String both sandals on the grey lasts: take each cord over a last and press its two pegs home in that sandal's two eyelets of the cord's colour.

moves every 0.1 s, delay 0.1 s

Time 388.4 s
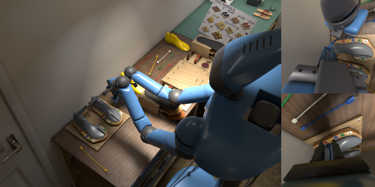C548 R462847541457587476558506419027e557814520 L455813537459576550541564436011e516817456

R499501500503485506500
R499500500504485506500
R499501500504486505500
R499501500503486505500
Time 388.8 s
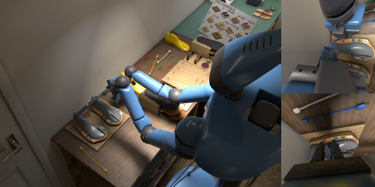C548 R462847542455585471574516435027e557813522 L455813537459576550541564436011e516817456

R499501500503486506500
R500501501504486506500
R500501501504487505500
R500500500502492503500
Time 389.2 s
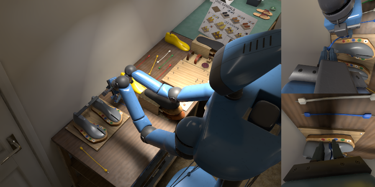C548 R461847542455583466584526453027e556812523 L455813537459576550541564436011e516817456

hold
hold
R500501499500500500500
hold
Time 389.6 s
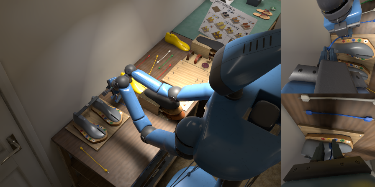C548 R461847542456582464586528457027e556811524 L455813537459576550541564436011e516817456

R500501500
hold
hold
R503501500
R506501500
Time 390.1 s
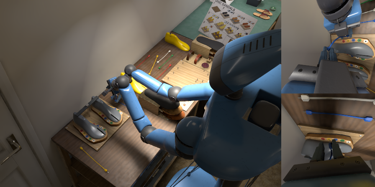C548 R461847542456582464586528457027e556811524 L455813537459576550541564436011e516817456

R506500500
R504500500
R502501500
hold
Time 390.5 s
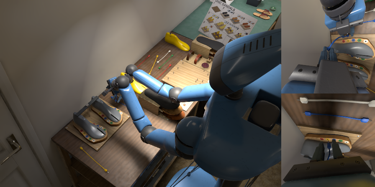C548 R463847542456582464586528457027e558813524 L455813537459576550541564436011e516817456

R500500500500500500472
hold
hold
hold
hold
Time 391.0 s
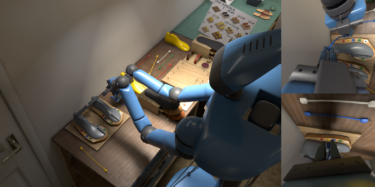C548 R463847542456582464586528457012e558813524 L455813537459576550541564436011e516817456

hold
hold
hold
R501500500499500499500 L498505495497500496500
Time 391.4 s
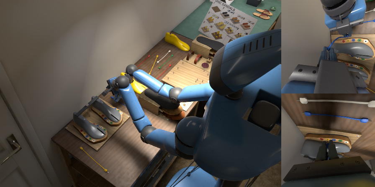C548 R463847542456582464586528457010e558813524 L455813537459576550541564436011e516817456

R502498499498500497500 L494512489495501490500
R502495498497500495500 L488522479491502481500
R503493497495501492500 L484530468488503473500
R503493496495502490500 L482537461489503467500
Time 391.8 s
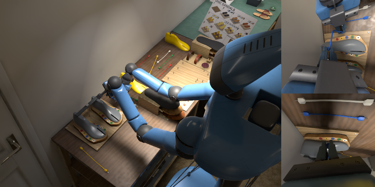C548 R464845542460583461587521456010e556810525 L451820530477588542552548429011e510814455

R503495495495502490500 L483541458491501465500
R501501492495501491500 L487543461495498467500
R499507490495502491500 L492544468498496471500
R497513489497502494500 L498540481499496480500
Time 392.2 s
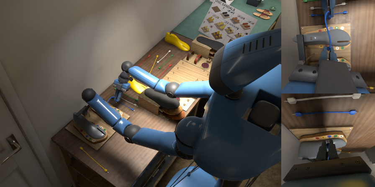C548 R465844539471585456588505452010e552804526 L444838513524591533566509426011e494804449

R495518489499501497500 L504533494500497489500
R496516491 L506522502
R498510495 L505512503
R499507497 L504506503
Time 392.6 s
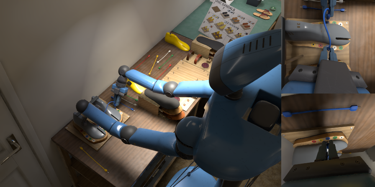C548 R463850534475585454587500451010e549801525 L445850511537586534569499428011e490802446

hold
R500502499 L501502501
hold
L500501500
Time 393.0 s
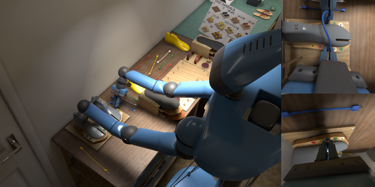C548 R463851534475585455587500451010e549801524 L446851511537587534569499428011e491802446

R500501500
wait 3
R500502500 L500502500
R500503500 L500503500
R500504500 L500504500
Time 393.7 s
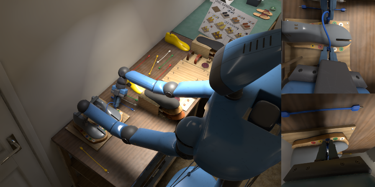C548 R463852534475585454587500451010e549801524 L446852511537587534569499428011e491802446

R500505500 L500505500
R500506500 L500506500
R500506500 L500506500
R500505500
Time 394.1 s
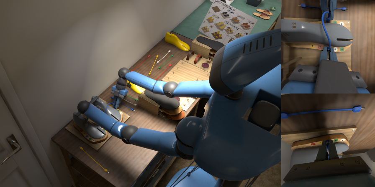C548 R462853534475585454587500451010e549801524 L446853512537587534569499428011e491802446

hold
hold
R500510500501500499500 L500510500499500500500
R500516500 L501516500498500500500
R501516500501500498500 L501516500
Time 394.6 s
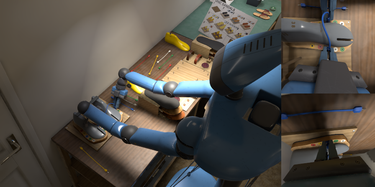C548 R462854534474585454587500451010e548800524 L446854512537586534569499428011e490801446

R501516500501500497500 L501517499497500500500
R501515500 L501516499
hold
hold
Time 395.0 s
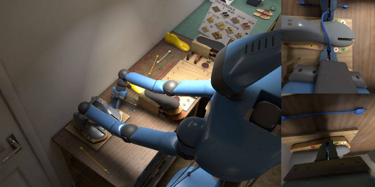C548 R462856534475586455587500451010e547798525 L446856512536587534570499428011e490800447

R501514500 L500514499
R501507500501500498500 L500507499499500500500
R501501500500500499500 L500501499500500500500
R501500501500500500500 L500500499
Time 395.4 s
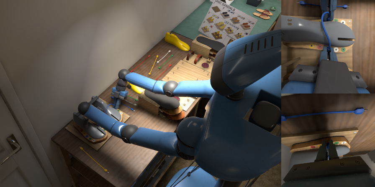C548 R462856534475586455587500451010e548799524 L446856512536587534570499428011e490801447

L500499499
hold
hold
R501500500501500500510 L500499499500500500510
R501500500501500500505 L500499499500500500505
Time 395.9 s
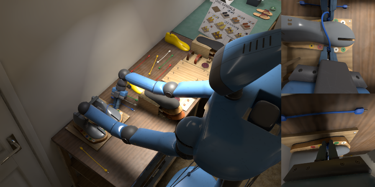C548 R462856534475585455587500451010e549801524 L446856512536587534570499428011e491802446

hold
hold
hold
R500500500
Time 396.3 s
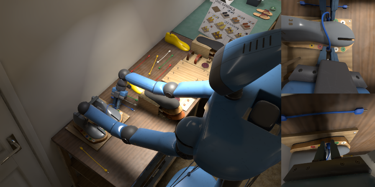C548 R463856534474586455587500451016e549801524 L446855511536587534570499428016e491802446

hold
hold
hold
hold
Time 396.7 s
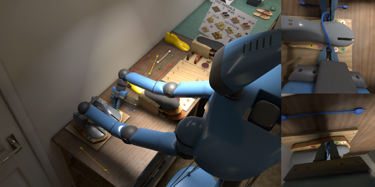C548 R462856534475586455587500451015e549801524 L446855511536587534570499428016e491802446

R502495504499500500500 L498495497
R505488508500500500500 L494488494
R510478511510497499500 L490479490501501502500
R515472511520494498500 L490473486503502505500
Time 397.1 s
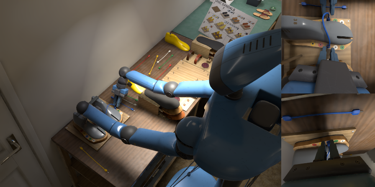C548 R464852536475587457587501451015e549801525 L444852510536587534569499428016e490802445

R517472508527495498500 L492474484504502508500
R519476504531498499500 L496479485505501510500
R521478503532500501523 L498482486505501511523
R525477503533503504500 L500483486505501514500
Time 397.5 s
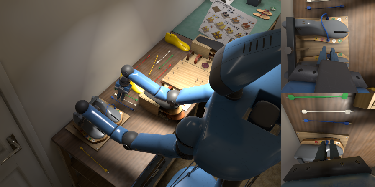C548 R472840540477597494590519460015e553811517 L441840503525589539567513427016e492808441

R529476503533505507500 L502482485505500517500
R534474505529505509540 L506481482506499520540
R540470509522504510540 L509478479506497524540
R545469514516503510529 L512475476506495526530
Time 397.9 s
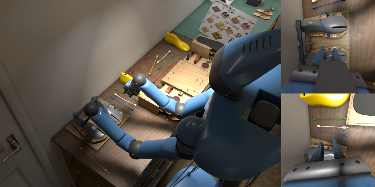C548 R485828542468587538584545469038e563825504 L442832496499589546561537430037e500820435

R548471520510500511500 L516474473506494528500
R550474525506497513500 L518473471505493529500
R550479529505495515500 L519473470505492528500
R546484529505494515500 L518475472504492524500
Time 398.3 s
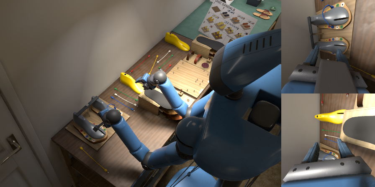C548 R506815551451573548573564477060e578835504 L450820483459576551545566439060e516834426

R537489523505494513500 L515480477503493519500
R525494516504496510500 L511486483502495514500
R514497510503499506500 L506493490501497508500
R507499506502500503500 L502497495501499504500
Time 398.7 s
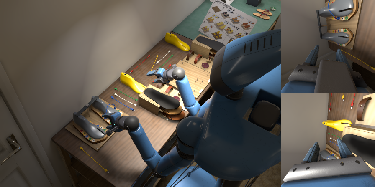C548 R521811560436560548562577487060e594841506 L456811474436560549531578446060e531841419

R504501503501500502500 L500499497
R502501501 L501500498500500501500
hold
hold
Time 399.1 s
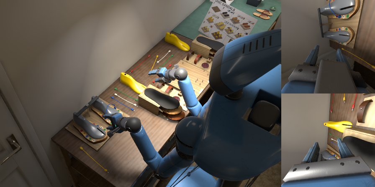C548 R522810561434557549560579488060e598842505 L457810473435558549529579446060e533842417

hold
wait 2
B500499500
L500501500 B500493500
B500483500
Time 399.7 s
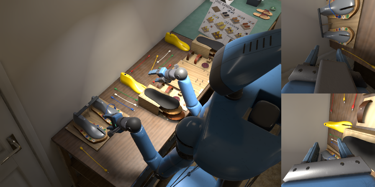C548 R522810562434558549560579488060e597842505 L457810473435558549529579446060e533842417

B500472501
R503502504 B500463501
B500455500
B500449500
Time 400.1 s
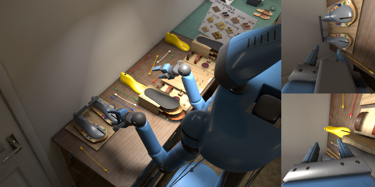C548 R530810572434558549560579488060e604842514 L464811483435558549529579446060e540842426

B501445501
B501443501
B500442500
B500441500
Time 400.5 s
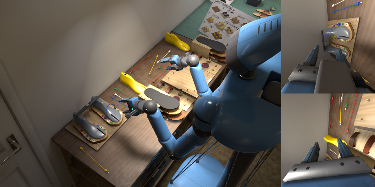C548 R542810589434558549560579488060e618842533 L477810501434557549529579446060e554842445

B500443501
B500447501
B500454500
B500460500
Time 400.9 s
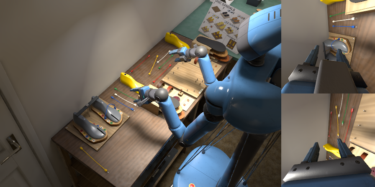C548 R559810612434558548560579488060e633842553 L494810523434558549529579446060e569842465

B500468500
B500477500
B501488500
hold
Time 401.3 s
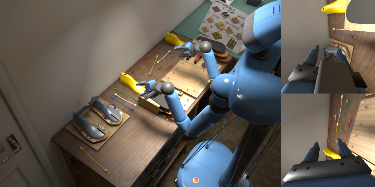C548 R566811623434558548560579488060e641842565 L502810534434558549529579446060e577842477

hold
hold
hold
hold
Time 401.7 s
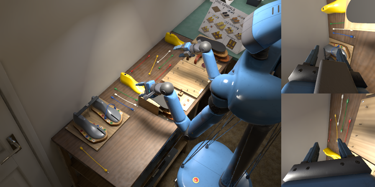C548 R565810622434558549560579488060e641842566 L500811533434558549530579446060e577842478

hold
hold
hold
hold
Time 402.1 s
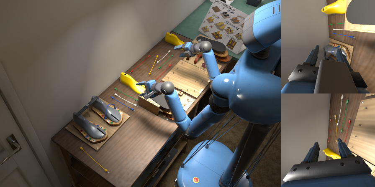C548 R566810623434558548560579488060e642842566 L501810534434558549529579446060e578842478

hold
R500505507500502498500 L500501498
R499511515500506495494 L499501496
R497519527500511491500 L496501492
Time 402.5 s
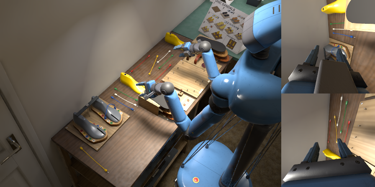C548 R566812624437559550562578486060e641842566 L501810533434557549529579446060e578842478

R495527538501515487488 L494501489
R495533546503517483500 L493501486
R495536550504518480496 L493501485
R496536553505518478500 L493501484
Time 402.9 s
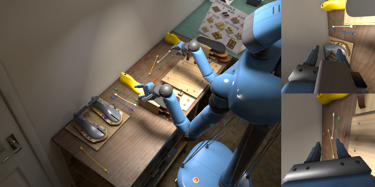C548 R564824642464568563572564473044e634839570 L498810528434558549529579446060e577842476

R497536552507516476500 L493501484
R497534549508511475500 L494501484
R497532546508508476500 L494501485
R498530543508504477500 L494501486
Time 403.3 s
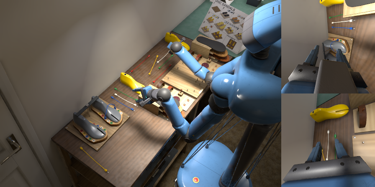C548 R562839664503567574584538462044e622832578 L495810521434558549529579446060e576843474

R499529541508500477500 L494501487
R500527538507498478500 L495500487
R500524534505496481500 L496500489
R499519528503494485500 L496501491
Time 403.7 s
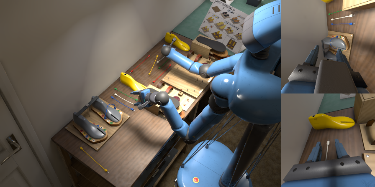C548 R561851682524554581592512464044e613822586 L493810515434557549529579446060e575842471

R499513518502495490500 L497501494
R500508510501497495500 L499501496500499500500
R500505505500498498500 L500501497
R501503503
